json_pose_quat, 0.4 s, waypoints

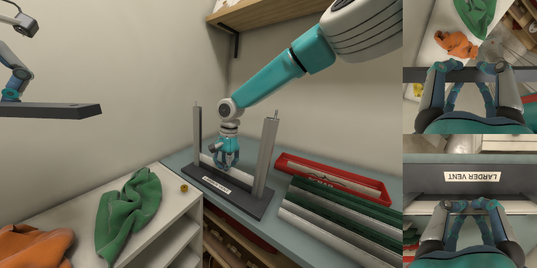R 562 -190 73, 0 2 -100, 99 -15 0, 12, tips 0 -12 122, 13 0 122, 0 13 122, -12 0 122. L 383 217 338, 0 -1 -100, 44 -90 1, 37, tips 0 25 122, 25 0 122, 0 -25 122, -24 0 122. Base. Head -12 21. Camera 168 -19 364, 91 -19 -36, -20 -98 0
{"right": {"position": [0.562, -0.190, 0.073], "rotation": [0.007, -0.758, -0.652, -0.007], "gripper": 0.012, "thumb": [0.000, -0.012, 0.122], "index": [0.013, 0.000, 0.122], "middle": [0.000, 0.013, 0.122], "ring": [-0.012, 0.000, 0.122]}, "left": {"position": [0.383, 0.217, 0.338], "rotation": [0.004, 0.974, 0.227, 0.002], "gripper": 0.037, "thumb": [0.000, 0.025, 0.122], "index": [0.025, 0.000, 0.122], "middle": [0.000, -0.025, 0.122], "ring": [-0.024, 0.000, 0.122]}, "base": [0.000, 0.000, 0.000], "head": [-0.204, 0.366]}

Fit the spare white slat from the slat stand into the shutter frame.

{"right": {"position": [0.563, -0.191, 0.074], "rotation": [0.007, -0.759, -0.651, -0.007], "gripper": 0.022, "thumb": [0.000, -0.018, 0.123], "index": [0.017, 0.000, 0.122], "middle": [0.000, 0.017, 0.122], "ring": [-0.018, 0.000, 0.123]}, "left": {"gripper": 0.022, "thumb": [-0.001, 0.004, 0.112], "index": [0.002, 0.007, 0.110], "middle": [-0.007, -0.001, 0.110], "ring": [0.006, 0.007, 0.105]}}
